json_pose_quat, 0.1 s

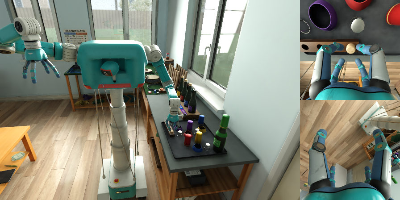R 367 -317 548, 0 0 -100, 0 100 0, 126, tips 0 -73 123, 72 0 123, 0 72 123, -72 0 123. L 208 402 72, -2 0 -100, 70 71 -2, 45, tips 0 29 123, 29 0 123, 0 -29 123, -29 0 123. Base. Camera 1176 82 793, -89 14 -44, 14 99 2
{"right": {"position": [0.367, -0.317, 0.548], "rotation": [0.001, 0.000, -1.000, 0.000], "gripper": 0.126, "thumb": [0.000, -0.073, 0.123], "index": [0.072, 0.000, 0.123], "middle": [0.000, 0.072, 0.123], "ring": [-0.072, 0.000, 0.123]}, "left": {"position": [0.208, 0.402, 0.072], "rotation": [0.008, -0.381, -0.925, 0.006], "gripper": 0.045, "thumb": [0.000, 0.029, 0.123], "index": [0.029, 0.000, 0.123], "middle": [0.000, -0.029, 0.123], "ring": [-0.029, 0.000, 0.123]}, "base": [0.000, 0.000, 0.000]}

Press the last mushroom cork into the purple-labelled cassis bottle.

{"left": {"position": [0.209, 0.401, 0.052], "gripper": 0.035, "thumb": [0.000, 0.026, 0.123], "index": [0.026, 0.000, 0.123], "middle": [0.000, -0.026, 0.123], "ring": [-0.026, 0.000, 0.123]}}
